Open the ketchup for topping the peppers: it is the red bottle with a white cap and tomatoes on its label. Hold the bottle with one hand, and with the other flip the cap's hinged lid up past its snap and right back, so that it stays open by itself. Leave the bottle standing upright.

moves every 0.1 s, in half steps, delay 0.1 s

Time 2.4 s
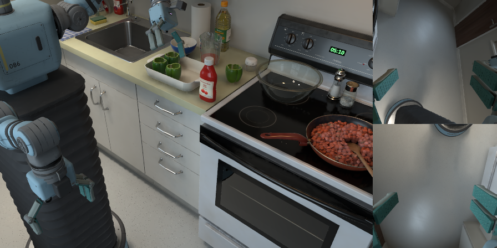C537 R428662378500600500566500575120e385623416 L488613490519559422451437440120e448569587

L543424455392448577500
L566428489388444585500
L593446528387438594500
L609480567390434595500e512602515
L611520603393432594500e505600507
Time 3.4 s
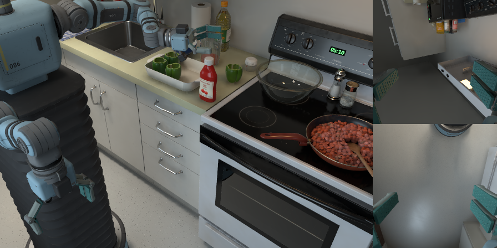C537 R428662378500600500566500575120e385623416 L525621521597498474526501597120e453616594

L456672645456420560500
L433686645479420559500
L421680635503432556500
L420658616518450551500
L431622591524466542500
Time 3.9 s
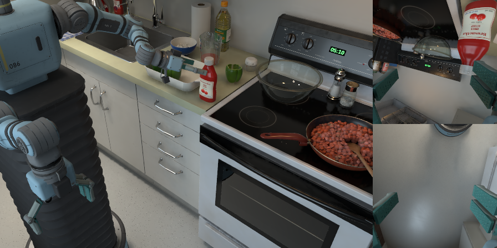C537 R428662378500600500566500575120e385623416 L511667557584545532457520588120e443635595

L448582561520480531500
L468544535513488519500
L488516513505494509500
hold
hold
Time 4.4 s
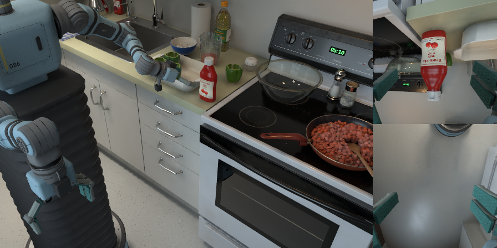C537 R428662378500600500566500575120e385623416 L502682568570554547444500583120e435644595

hold
L512506509
L526514518
L541522526
L549528531500500500497
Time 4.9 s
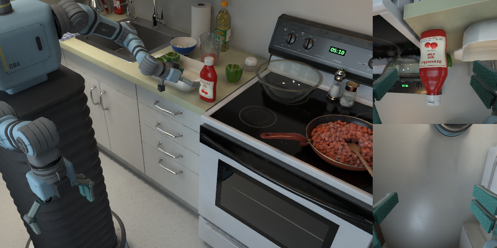C537 R428662378500600500566500575120e385623416 L505684571569554548443500582120e436643595

L555530534
L557532535498502501496
L552530532
L545526531
L539522524
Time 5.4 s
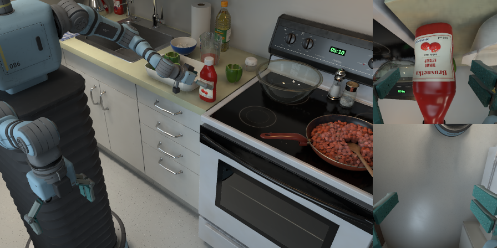C537 R428662378500600500566500575120e385623416 L520692580569555548443500582115e438644592

L530516519499502498460
L516508509499502498460
L505502502500502500460
L500500500500500500460
L498500501500500500460
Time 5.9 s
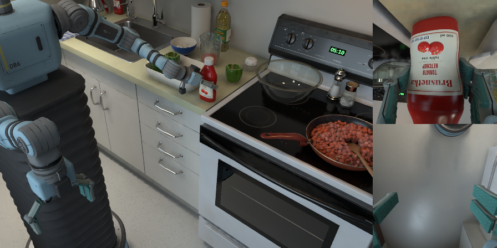C537 R428662378500600500566500575120e385623416 L526695583569555547444500583076e439646590

L498500501500500500490
L500500500500500500490
L500500500500500500490
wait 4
L500482500
L500466500
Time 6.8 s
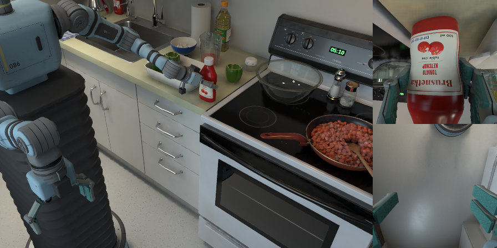C537 R428662378500600500566500575120e385623416 L525695583569555547443500582076e439646590

L500454500
L499452498
L497464499
hold
hold
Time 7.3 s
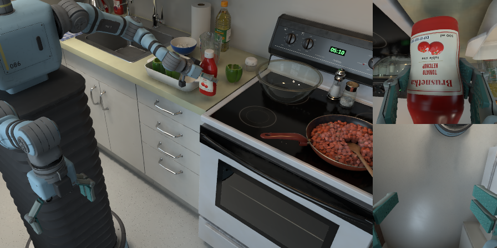C537 R428662378500600500566500575120e385623416 L525686583569555547444500583076e443636594

L499496498
L499492498
R504500501499502496500 L498476494501502497500
R509500501497502492500 L497458486501504497500
R516500503497504491500 L494450460502510499500
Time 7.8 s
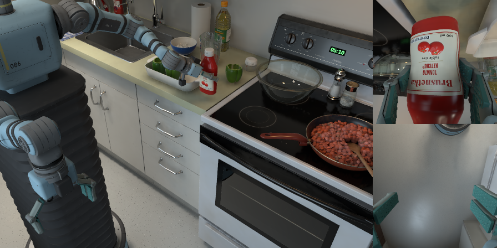C537 R429662379501600499567500575120e385624416 L526684583570554546444500583076e443634595

R521502505499506490500 L491452433502518499500
R528504507498506488500 L489470410502526499500
R533504509496506484500 L489488393500530500500
R538500512497506480500 L488496383499532498500
R540498516499508479500 L488498383499532496500
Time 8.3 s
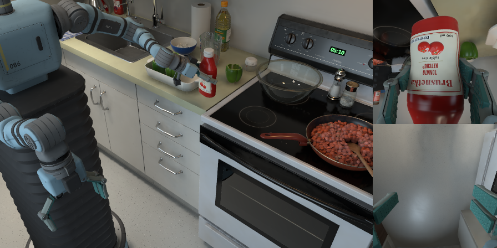C537 R437662381513599496570494571120e386626418 L523677562577555533462499592076e444637593

R540498516499510479500 L486498384499534496500
R540496516499508479500 L485496382497534499500
R538494518499508479500 L483494383497534499500
R537492521500508477500 L481496381497534499500
R535492519503508478500 L480496384497534499500
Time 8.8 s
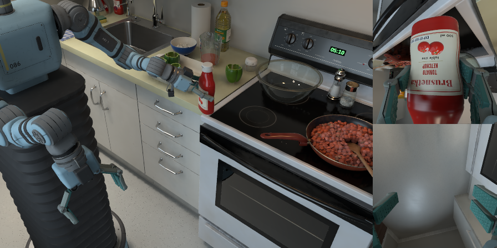C537 R448661386530595494573481565120e387631422 L520677532584554509490499599076e438659575

R535490519503508478500 L478496385497534499500
R533490520503508480500 L476494385497534499500
R533488522505508477500 L473494384498534501500
R532486523505508477500 L471494385498534501500
R529484521505508479500 L470496387497534499500
